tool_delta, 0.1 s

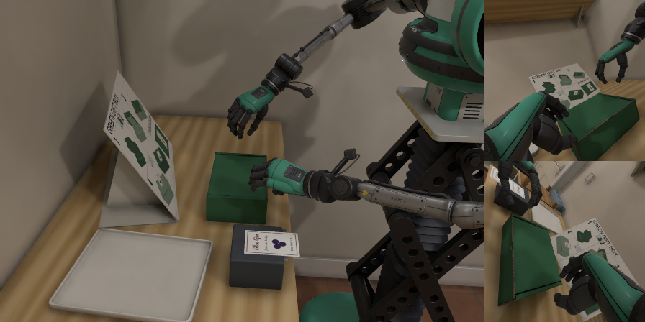R 29 529 1113, -28 96 4, -69 -17 -71, 30, tips 15 24 124, 21 69 126, 4 70 125, -13 70 122, -28 72 109. L 83 547 871, -36 76 54, 80 55 -24, 33, tips 15 -22 125, 21 -69 126, 4 -71 125, -13 -71 122, -27 -70 109. Base. Camera 671, 2 49 87, 100 -4 0

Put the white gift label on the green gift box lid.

R486521504510506485499t500500500i500500500m500500500r500500500l500500500 L480542465526494508489t500494500i500504500m500504500r500504500l500503500 B500500500
